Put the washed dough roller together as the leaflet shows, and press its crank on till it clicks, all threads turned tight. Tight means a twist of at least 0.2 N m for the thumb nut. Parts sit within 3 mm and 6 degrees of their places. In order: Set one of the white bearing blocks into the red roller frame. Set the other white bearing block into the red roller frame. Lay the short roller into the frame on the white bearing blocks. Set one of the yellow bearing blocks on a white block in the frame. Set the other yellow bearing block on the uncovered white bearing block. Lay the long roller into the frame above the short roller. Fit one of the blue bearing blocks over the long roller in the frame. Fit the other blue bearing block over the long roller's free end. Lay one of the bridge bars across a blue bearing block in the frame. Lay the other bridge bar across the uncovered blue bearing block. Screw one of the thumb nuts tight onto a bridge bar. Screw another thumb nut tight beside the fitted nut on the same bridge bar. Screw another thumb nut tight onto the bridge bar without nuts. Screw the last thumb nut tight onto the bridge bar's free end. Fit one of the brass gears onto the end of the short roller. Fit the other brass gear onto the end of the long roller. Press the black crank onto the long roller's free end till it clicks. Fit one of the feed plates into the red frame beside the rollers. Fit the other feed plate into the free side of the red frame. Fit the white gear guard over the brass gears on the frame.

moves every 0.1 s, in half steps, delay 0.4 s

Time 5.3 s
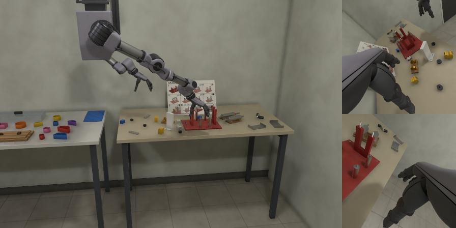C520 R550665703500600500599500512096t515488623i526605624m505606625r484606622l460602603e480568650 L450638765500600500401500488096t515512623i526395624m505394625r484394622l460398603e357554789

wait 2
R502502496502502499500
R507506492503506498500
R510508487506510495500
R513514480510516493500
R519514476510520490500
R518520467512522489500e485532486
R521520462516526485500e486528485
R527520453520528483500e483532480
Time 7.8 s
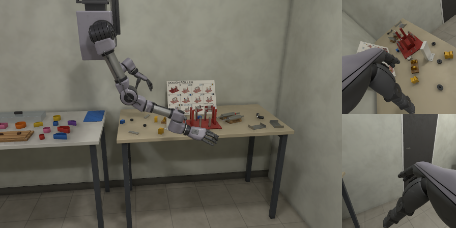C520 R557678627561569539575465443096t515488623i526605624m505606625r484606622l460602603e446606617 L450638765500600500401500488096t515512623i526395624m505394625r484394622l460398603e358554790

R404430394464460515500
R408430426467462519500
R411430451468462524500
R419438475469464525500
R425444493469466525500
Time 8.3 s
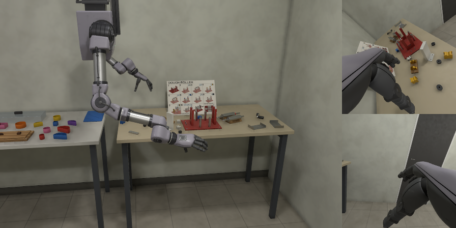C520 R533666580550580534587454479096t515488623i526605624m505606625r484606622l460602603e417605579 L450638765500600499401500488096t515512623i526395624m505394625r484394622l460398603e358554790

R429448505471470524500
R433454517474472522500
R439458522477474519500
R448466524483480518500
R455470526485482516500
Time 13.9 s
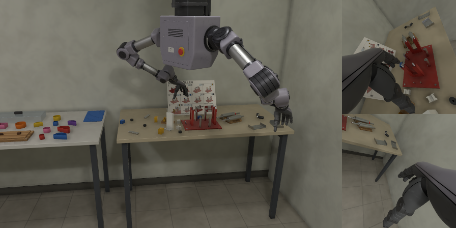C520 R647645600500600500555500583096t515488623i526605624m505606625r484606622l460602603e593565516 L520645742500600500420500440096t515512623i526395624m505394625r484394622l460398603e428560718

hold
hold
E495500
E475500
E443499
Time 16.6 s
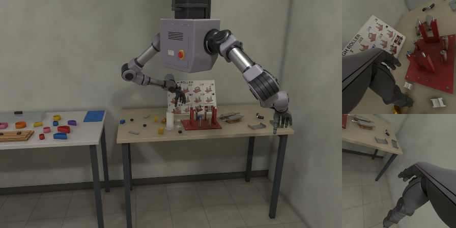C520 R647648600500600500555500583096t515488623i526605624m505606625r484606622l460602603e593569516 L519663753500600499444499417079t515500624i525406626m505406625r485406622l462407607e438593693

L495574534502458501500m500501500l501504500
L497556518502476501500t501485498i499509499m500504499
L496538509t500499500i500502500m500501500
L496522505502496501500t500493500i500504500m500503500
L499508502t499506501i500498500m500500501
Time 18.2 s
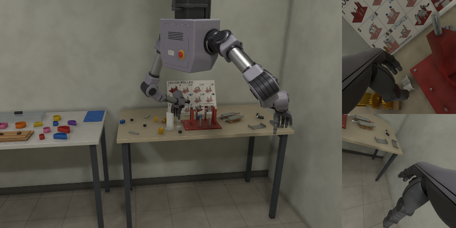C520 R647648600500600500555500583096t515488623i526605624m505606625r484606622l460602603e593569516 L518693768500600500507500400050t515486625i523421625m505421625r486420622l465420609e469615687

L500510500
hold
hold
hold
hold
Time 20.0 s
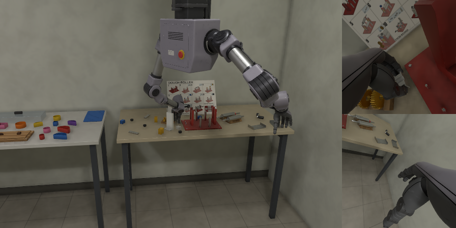C520 R647648600500600500555500583096t515488623i526605624m505606625r484606622l460602603e593569516 L518701768500600500507500400031t515476624i522431625m505430625r488435622l468434609e473616687

L500490500
L500482500
L499478502
L496478505
L498482506
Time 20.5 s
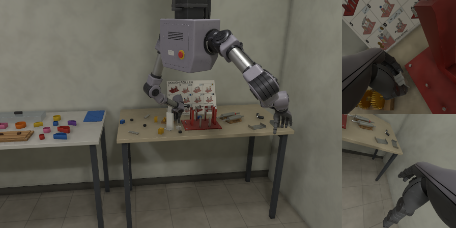C520 R647648600500600500555500583096t515488623i526605624m505606625r484606622l460602603e593569516 L518701768500600500506500400030t515476624i522431625m505431625r488436622l468435609e473616687

L499490504
hold
hold
L493496510
L487494520
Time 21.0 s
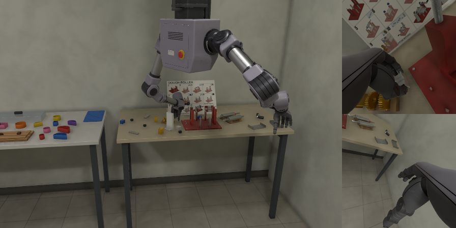C520 R647648600500600500555500583096t515488623i526605624m505606625r484606622l460602603e593569516 L518696769500600500506500400030t515476624i522431625m505431625r488436622l468435609e470615687

L479496534
L475500544
L475508544
L479514539
L484520528
L487520520
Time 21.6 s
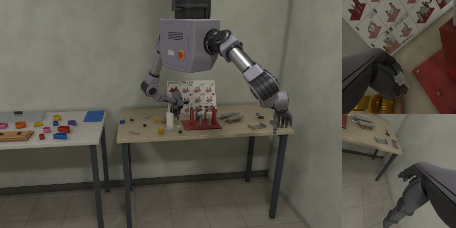C520 R647648600500600500555500583096t515488623i526605624m505606625r484606622l460602603e593569516 L516695772500600500506500400030t515476624i522431625m505431625r488436622l468435609e468614691

L493518510
L498514503
L501510498
L501506498502498501500
L500504500
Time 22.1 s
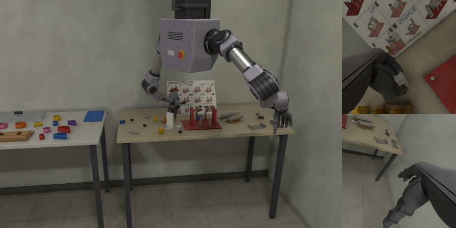C520 R647648600500600500555500583096t515488623i526605624m505606625r484606622l460602603e593569516 L511699781500600499506499400030t515476624i522431625m505431625r488436622l468435609e469613698

hold
hold
hold
Lt500496499i500503499m500502499
L500500500500502500500t500501500i500501500m500501500
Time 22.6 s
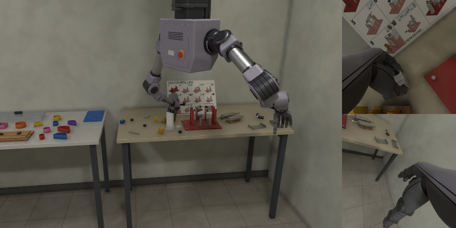C520 R647648600500600500555500583096t515488623i526605624m505606625r484606622l460602603e593569516 L510701781500600500507500400030t515476624i522431625m505431625r488436622l468435609e471614698

Li500499500m500499500r500499500l500499500
L500498500500500500500
Lt501500500i500498500m500498500r500498500l500498500
L500500500t500501500m500498500r500498500l500498500
Lt500505500i500495500m500495500r500495500l499495500
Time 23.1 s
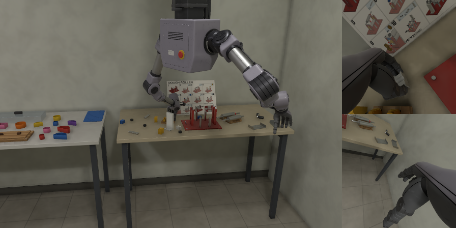C520 R647648600500600500555500583096t515488623i526605624m505606625r484606622l460602603e593569516 L510701781500600500506500400031t515477624i522431625m505431625r488436622l468435609e471614698

Lt500508500i501493500m500492500r499489500l498489500
Li501493500r499488500l497488500
L500498500
L500482500
L500468500498502499500
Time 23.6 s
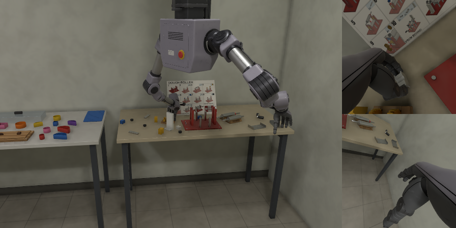C520 R647648600500600500555500583096t515488623i526605624m505606625r484606622l460602603e593569516 L510701781500600500506500400037t515479625i523427626m505427625r487433622l468432609e471614698

L498464499497516498500
L498466499494534498500
L498476499490550497500
L500488500488560496500
L500494500487564498500
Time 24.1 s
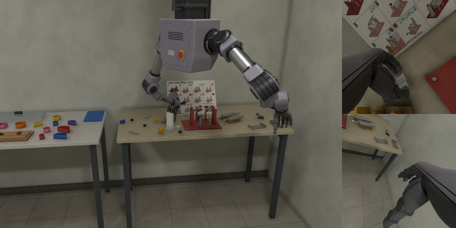C520 R647648600500600500555500583096t515488623i526605624m505606625r484606622l460602603e593569516 L510698781500600500506500400050t515486625i523421626m505421625r486421622l465420609e468613698

L498496499487564500500
L503494500487566500500
L503494500486566502500
L503494500485566504500
L504494498486564505500
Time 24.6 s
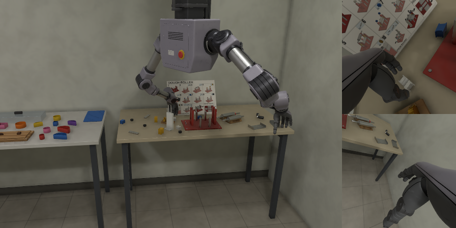C520 R647648600500600500555500583096t515488623i526605624m505606625r484606622l460602603e593569516 L510693781500600492464492407050t515486625i523421626m505420625r486421622l465420609e457606704

L504496498488564506500
L504496495488566509500
L504494495488564509500
L502496494490560510500
L502500494491550508500
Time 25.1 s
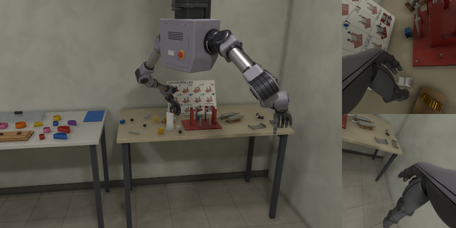C520 R647648601500600500555500583096t515488623i526605624m505606625r484606622l460602603e593569516 L510692780490598483420482443050t515486625i523421626m505420625r486421622l465420609e456600716

L502504494495536506500
L500508497498518503500
L498512499
L500510500
hold
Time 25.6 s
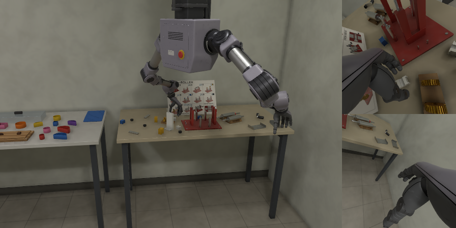C520 R647648600500600500555500583096t515488623i526605624m505606625r484606622l460602603e593569516 L510691779474595485404472493050t515486625i523421626m505420625r486421622l465420609e465601724

hold
hold
hold
L500512503500502500500t500496500i500502500m500502500r500502500l500502500
L502526504t500493500i500505500m500505500r500505500l501505500
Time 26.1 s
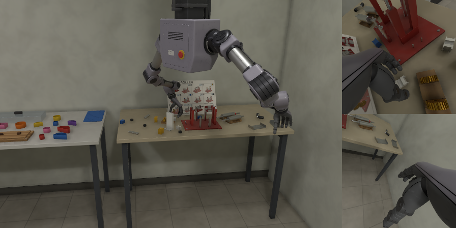C520 R647648600500600500555500583096t515488623i526605624m505606625r484606622l460602603e593569516 L510693778471595487404471501050t515486625i523421626m505420625r486421622l465420609e469602724

L503534502m500505500r500505500
L501532498t500495500i500505500m500505500r500505500l501505500
L498526499t500500499i500502500m500502500r500504500l501504500
L500518500t500496499i500503499
Lt500499500i500502500m500501500l500501500
L499504502t500500501i500501500r500501500l500501500
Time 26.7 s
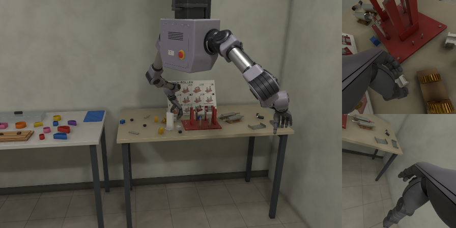C520 R647648600500600500555500583096t515488623i526605624m505606625r484606622l460602603e593569516 L511698779471595487404471502039t515479625i523425626m505425625r487426622l466425609e473604725

Lt500496500i500503500m500501501
Lt501491498i500506499m500502500
Lt500493498i500505499r500506500l501506500
L498502499499500502500t500494499i500504500m500502500l501507500
L498500499t500496499i500504499m500502500
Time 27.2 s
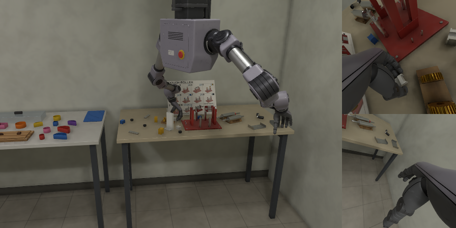C520 R647648600500600500555500583096t515488623i526605624m505606625r484606622l460602603e593569516 L511701779471595487404471502033t515477624i523429625m505430624r487430622l467429609e477605725

L498496499t501495499r500502500
L498492499i500504499m500502500l500502500
L499484502t500498500i500502500m500501500
L500474503t500498500r500502499
L499464502i500503500
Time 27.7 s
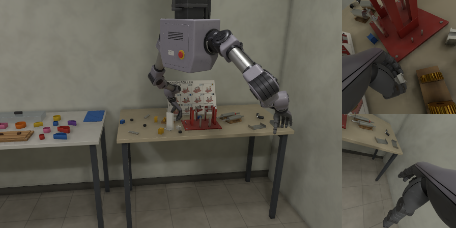C520 R647648600500600500555500583096t515488623i526605624m505606625r484606622l460602603e593569516 L511701779471595486404471502022t515470623i522434625m505433624r488435622l468435609e478605725

L501462498t501496499m500501500r500501500l500501500
L500474500t501497499
L501490498500500500500i500503499m500501500
Lt500499500r500501500
L500500500
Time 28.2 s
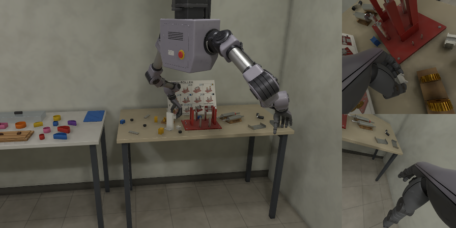C520 R647648600500600500555500583096t515488623i526605624m505606625r484606622l460602603e593569516 L510695779471595487404471502022t515471623i522434625m505434625r488436621l469437609e472604725

L500496500i500502500
L499478494i500501500r500501500
L499458482501500498500t500497500
L501438461502498497500i500502500
L509426437504498495500t500496499i500503499m500501500r500502499
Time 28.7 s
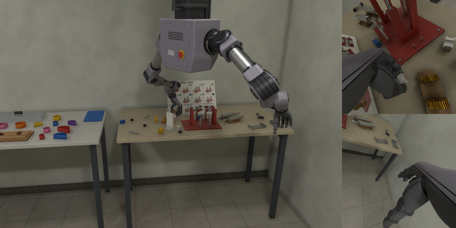C520 R647648600500600500555500583096t515488623i526605624m505606625r484606622l460602603e593569516 L510693779471595487404471502022t515471624i522434625m505434625r488437622l469438609e469602725

L523424425505498494500
L539424424503498492500t501495499i500504499
L556428432504498491500t501494499m500501500r500501500
L569434441504498491500t501493498i500504499
L581442451506498492500t500492498i500505499
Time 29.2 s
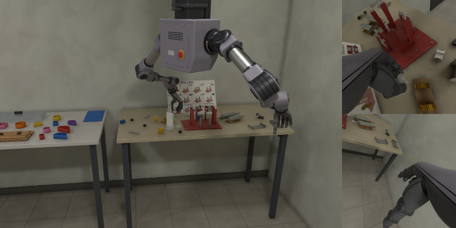C520 R647648600500600500555500583096t515488623i526605624m505606625r484606622l460602603e594569516 L512679770473596489404472500021t515471624i522434625m505435625r488437622l469438609e455594723

L589452464505498494500i500506499m500503499l500502500
L594472478504498495500
L591494488504498495500t500496499i500504499m500502500
L559518494m500501500
L524532498t501495499
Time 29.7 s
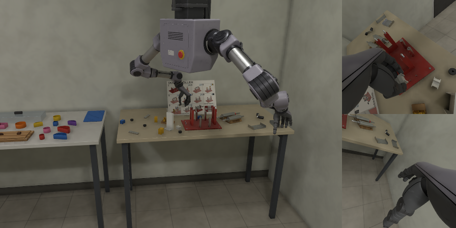C520 R647648600500600500555500583096t515488623i526605624m505606625r484606622l460602603e593569516 L528662755479598494402479497020t516470624i522434625m505435625r488437622l469438609e446588720

L499532502
L499520502
L500510500
hold
hold
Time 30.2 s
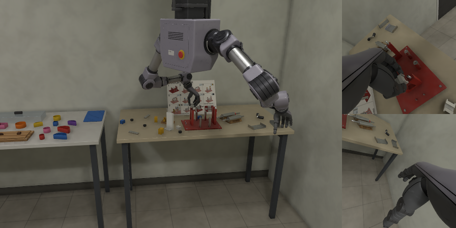C520 R647648600500600500555500583096t515488623i526605624m505606625r484606622l460602603e593569516 L543664752482598495402482496020t515471624i522435625m505435625r488437622l469440609e463607708

hold
L502498501501502498500
L502500501502502497500
L500502500501502496500
L500506500
L499508502
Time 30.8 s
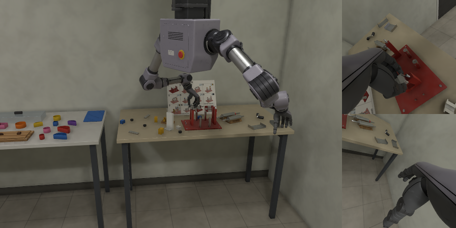C520 R647648600500600500555500583096t515488623i526605624m505606625r484606622l460602603e593569516 L543666752482598496402482496020t516471624i522435625m505435625r488438622l469440609e464609707

L500510500
L500510500
L500512500
hold
hold
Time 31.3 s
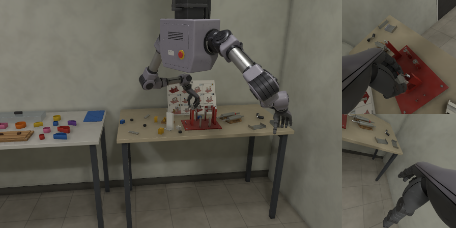C520 R647648600500600500555500583096t515488623i526605624m505606625r484606622l460602603e593569516 L543667753484599496401484497020t516470624i522435625m505435625r488438622l469440609e463608707

hold
L498524499
L498550499
L498564499
L498564499t500494499i500505499m500502499
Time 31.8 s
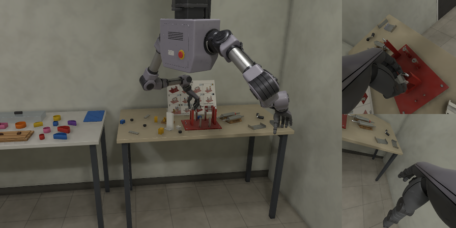C520 R647648600500600500555500583096t515488623i526605624m505606625r484606622l460602603e593569516 L543669753484599496401484497020t516470624i522435625m505435625r488438622l469440609e464609706

L499562502t500493498
L498558499t500492498i500506498
L498542499
L500522500t500492498i500507498m500503499
hold
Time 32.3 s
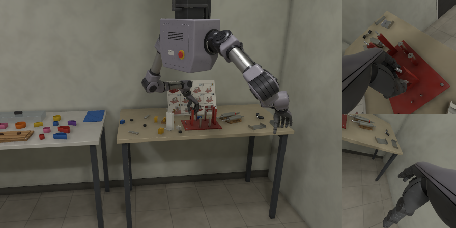C520 R647648600500600500555500583096t515488623i526605624m505606625r484606622l460602603e593569516 L543681752484599496401484497020t516470624i522434625m505435625r488438622l469440609e469612702

L497506498
hold
hold
Lt500494498i500505499m500502499
Lt500498500i500502500m500501500r500500501
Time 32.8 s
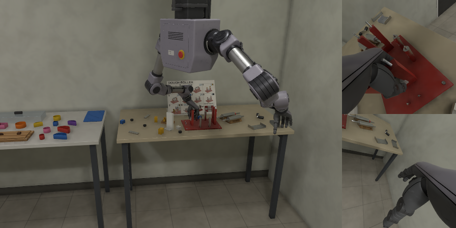C520 R647648601500600500555500583096t515488623i526605624m505606625r484606622l460602603e593569516 L543689753484599496401484497019t516470624i522435625m505436625r488438622l469440609e474614700

Lt500501500i500499500m500499500r500499500
Ll500499500
Li500499500m500499500r500499499l500498500
L495500496t500501500i500499500m500498500r500498500
L496484495t500503500i500497500m500497500r500496500l499497500
L498464496t500503500m500497500l499497500
L498440499t500503500m500497500r500496500l499496500
L499424502r500496500l499494500
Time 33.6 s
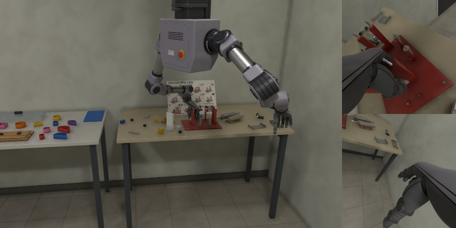C520 R647648601500600500555500583096t515488623i526605624m505606625r484606622l460602603e593569516 L543689753484599497401484497022t516472624i522433625m505435625r488437622l469439609e474614700

L500418500l499494500
L500414500500498500500t499501500
L498408499499494502500i500499500
L491404496498488503500
L468436476494478505500
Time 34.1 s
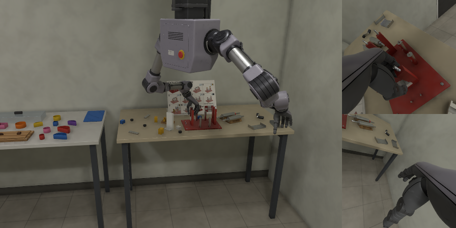C520 R647648600500600500555500583096t515488623i526605624m505606625r484606622l460602603e593569516 L543678752484599497401484497030t516475624i522431625m505430625r487431622l468433609e468612702

L442476457492468507500
L431532449490462507500
L434568451487460508500
L442590457488460506500
L444598461490462507500
